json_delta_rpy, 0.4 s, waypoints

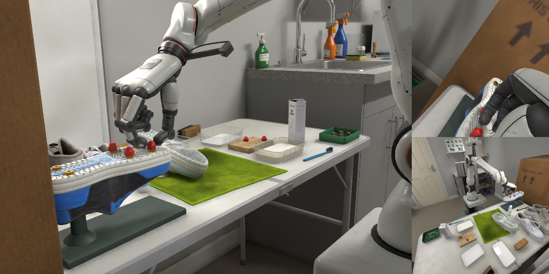R 501 274 858, 0 12 -99, -8 99 12, 9, tips 25 45 154, 25 89 157, 9 61 105, -14 57 94, -30 55 84. Base. Camera -112 767 1072, 66 -71 -24, -74 -67 -3

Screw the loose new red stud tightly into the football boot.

{"arm": {"position": {"x": -1.0, "y": -1.2, "z": -1.7}, "rotation": {"roll": -0.2, "pitch": 0.8, "yaw": 1.8}, "thumb": {"thumb_x": 0.1, "thumb_y": 0.4, "thumb_z": 0.0}, "index": {"index_x": -0.1, "index_y": -1.0, "index_z": -0.2}, "middle": {"middle_x": -0.2, "middle_y": 0.7, "middle_z": 0.0}, "ring": {"ring_x": -0.1, "ring_y": 0.1, "ring_z": 0.0}, "little": {"little_x": 0.3, "little_y": 0.3, "little_z": -0.5}}}
